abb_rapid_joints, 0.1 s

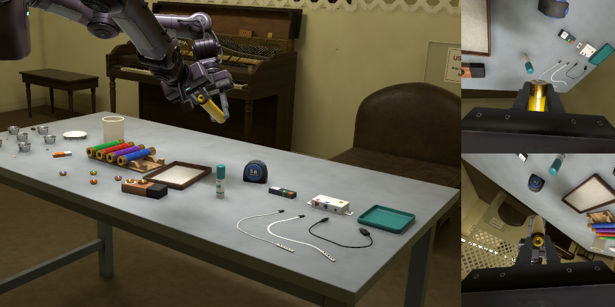R joints 93 49 -123 111 0 -12 -130, 553 -33 297, 55 66 -51, -81 28 -51, 20. L joints 64 19 -56 46 -75 -4 162, 638 71 221, 8 -54 -84, 84 -42 35, 29. Torso joints 884. Camera 204 -1439 578, 28 91 -29, 96 -29 3
T_ROB_R: MoveAbsJ [92.9,49.5,-122.6,111.3,-0.4,-12.1,-129.9], vmax, fine, tool0;
T_ROB_R: g_MoveTo 20.4;
T_ROB_L: MoveAbsJ [64.5,19.1,-55.8,45.9,-74.6,-4.4,162.4], vmax, fine, tool0;
T_ROB_L: g_MoveTo 28.8;
Set_torso [884.1];

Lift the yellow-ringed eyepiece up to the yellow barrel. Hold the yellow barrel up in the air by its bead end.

T_ROB_R: MoveAbsJ [92.5,49.0,-122.6,110.7,-0.2,-12.1,-130.0], vmax, fine, tool0;
T_ROB_R: g_MoveTo 0.4;
T_ROB_L: MoveAbsJ [64.5,19.2,-55.7,46.0,-74.7,-4.3,162.6], vmax, fine, tool0;
T_ROB_L: g_MoveTo 0.4;
